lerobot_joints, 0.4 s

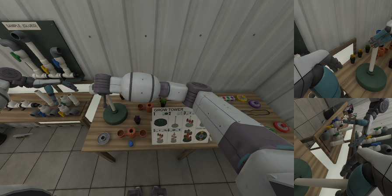R joints 77 10 -81 105 26 -70 4, 620 267 303, 60 -13 -79, 21 98 -1, 40, tips 21 28 153, 30 89 155, 6 88 154. L joints 37 70 -23 81 111 -71 -29, 613 539 282, -21 -37 -90, -87 50 0, 119, tips 22 14 152, 30 -130 154, 6 -130 154. Torso joints 549. Base. Camera 133 -3 785, 66 -2 -75, -4 -100 0
{"right_j1.pos": 76.8, "right_j2.pos": 9.8, "right_j3.pos": -81.1, "right_j4.pos": 105.2, "right_j5.pos": 26.1, "right_j6.pos": -69.7, "right_j7.pos": 4.0, "right_grip.pos": 34, "right_thumb_x.pos": 21.4, "right_thumb_y.pos": 27.6, "right_thumb_z.pos": 152.9, "right_index_x.pos": 29.6, "right_index_y.pos": 88.7, "right_index_z.pos": 154.9, "right_middle_x.pos": 5.8, "right_middle_y.pos": 88.0, "right_middle_z.pos": 153.9, "left_j1.pos": 37.3, "left_j2.pos": 69.7, "left_j3.pos": -22.8, "left_j4.pos": 81.0, "left_j5.pos": 110.8, "left_j6.pos": -71.0, "left_j7.pos": -28.7, "left_grip.pos": 100, "left_thumb_x.pos": 21.5, "left_thumb_y.pos": 13.7, "left_thumb_z.pos": 151.9, "left_index_x.pos": 29.9, "left_index_y.pos": -129.7, "left_index_z.pos": 153.6, "left_middle_x.pos": 5.8, "left_middle_y.pos": -130.2, "left_middle_z.pos": 154.5, "t1.pos": 548.6, "forward.pos": 0.0, "left.pos": 0.0, "turn_left.pos": 0.0}

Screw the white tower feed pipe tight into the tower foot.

{"right_j1.pos": 79.3, "right_j2.pos": 11.4, "right_j3.pos": -75.8, "right_j4.pos": 99.2, "right_j5.pos": 52.6, "right_j6.pos": -63.6, "right_j7.pos": -9.2, "right_grip.pos": 33, "right_thumb_x.pos": 21.5, "right_thumb_y.pos": 27.7, "right_thumb_z.pos": 153.0, "right_index_x.pos": 29.6, "right_index_y.pos": 88.6, "right_index_z.pos": 154.9, "right_middle_x.pos": 5.8, "right_middle_y.pos": 87.2, "right_middle_z.pos": 153.9, "left_j1.pos": 37.3, "left_j2.pos": 69.7, "left_j3.pos": -22.8, "left_j4.pos": 80.9, "left_j5.pos": 110.8, "left_j6.pos": -71.1, "left_j7.pos": -28.7, "left_grip.pos": 100, "left_thumb_x.pos": 21.5, "left_thumb_y.pos": 13.7, "left_thumb_z.pos": 151.9, "left_index_x.pos": 29.9, "left_index_y.pos": -129.7, "left_index_z.pos": 153.6, "left_middle_x.pos": 5.8, "left_middle_y.pos": -130.2, "left_middle_z.pos": 154.5, "t1.pos": 548.6, "forward.pos": -0.1, "left.pos": -0.1, "turn_left.pos": 0.0}
